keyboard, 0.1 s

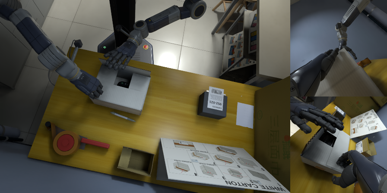R -184 762 273, -14 99 6, 91 15 -40, 40, tips 15 19 125, 21 73 125, 4 74 125, -13 76 122, -27 77 109. L -85 763 369, -37 56 -74, 26 83 50, 30, tips 56 -104 74, 26 -143 97, 5 -154 102, -17 -145 97, -39 -122 87. Base. Camera 1645, 7 95 29, 100 -7 0

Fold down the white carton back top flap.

R> x1 L> a1 f4 s8 i2 l1 thumb -2 0 0 little 0 0 -1
